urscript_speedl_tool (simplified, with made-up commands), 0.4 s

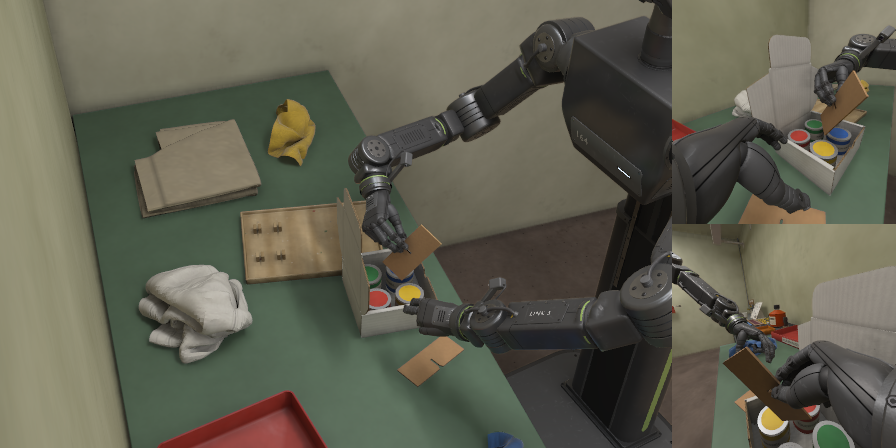R 125 1222 1300, 58 65 -49, -49 -20 -85, 0, tips 13 35 104, 20 46 105, 6 46 105, -9 35 47, -18 35 43. L 176 1257 1152, 3 78 62, 97 13 -21, 66, tips 12 0 105, 20 -79 106, 5 -78 106, -8 -34 55, -18 -33 50. Base. Camera 1371, 0 67 74, 100 0 0

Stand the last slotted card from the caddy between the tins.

right: speedl(in_tool([-0.015, 0.010, 0.004, 0.26, -0.53, -0.39]), a=5)
right: rq_move(255)
right: set_thumb([0.000, 0.000, 0.000])
right: set_index([0.000, 0.000, 0.000])
right: set_middle([0.000, 0.000, 0.000])
right: set_ring([0.000, 0.000, 0.000])
right: set_little([0.000, 0.000, 0.000])
left: speedl(in_tool([-0.060, -0.002, 0.020, -0.26, -0.46, 0.42]), a=5)
left: rq_move(48)
left: set_thumb([0.000, 0.000, 0.000])
left: set_index([0.000, 0.000, 0.000])
left: set_middle([0.000, 0.000, 0.000])
left: set_ring([0.000, 0.000, 0.000])
left: set_little([0.000, 0.000, 0.000])
set_base([0.000, 0.000, 0.000])
